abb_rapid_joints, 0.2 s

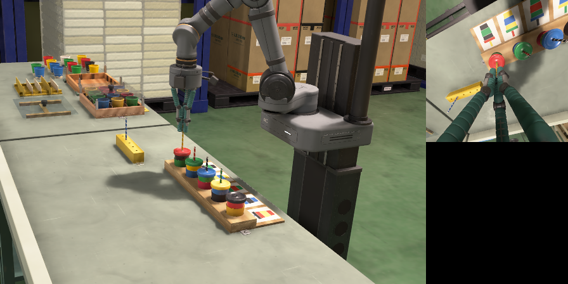R joints -29 61 11 123 -13 53 -66, 438 -69 155, 1 1 -100, -34 94 1, 5. Torso joints 787. Base. Camera 1111 1427 706, -44 -83 -34, -89 44 6
MoveAbsJ [-29.2,61.0,11.3,123.2,-13.2,53.0,-66.4], vmax, fine, tool0;
g_MoveTo 4.9;
Set_torso [786.7];
Set_base [0.0,0.0,0.0];

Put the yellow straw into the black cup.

MoveAbsJ [-30.2,62.0,15.4,125.9,-10.8,45.1,-64.2], vmax, fine, tool0;
g_MoveTo 6.1;
Set_base [0.0,0.2,0.0];
